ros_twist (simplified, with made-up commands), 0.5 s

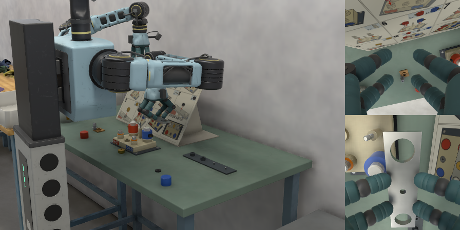R 326 16 873, -1 -1 -100, 99 11 -1, 21, tips 19 -18 108, 19 19 108, -19 19 108, -19 -18 108. L 401 284 1033, 0 0 -100, -17 -99 0, 24, tips 19 20 131, 19 -20 131, -19 -19 131, -19 19 131. Base. Camera -462 -1439 1354, 49 83 -27, 86 -51 -1

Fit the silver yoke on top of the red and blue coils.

right_twist: {linear: {x: -0.053, y: 0.062, z: -0.017}, angular: {x: 0.00, y: -0.01, z: 0.04}}
right_gripper: {position: 0.006}
right_thumb: {thumb_x: 0.000, thumb_y: 0.000, thumb_z: 0.000}
right_index: {index_x: 0.000, index_y: 0.000, index_z: 0.000}
right_middle: {middle_x: 0.000, middle_y: 0.000, middle_z: 0.000}
right_ring: {ring_x: 0.000, ring_y: 0.000, ring_z: 0.000}
left_twist: {linear: {x: 0.000, y: 0.000, z: 0.000}, angular: {x: 0.00, y: 0.00, z: 0.00}}
left_gripper: {position: 0.024}
left_thumb: {thumb_x: 0.000, thumb_y: 0.000, thumb_z: 0.000}
left_index: {index_x: 0.000, index_y: 0.000, index_z: 0.000}
left_middle: {middle_x: 0.000, middle_y: 0.000, middle_z: 0.000}
left_ring: {ring_x: 0.000, ring_y: 0.000, ring_z: 0.000}
cmd_vel: {linear: {x: 0.000, y: 0.000}, angular: {z: 0.000}}
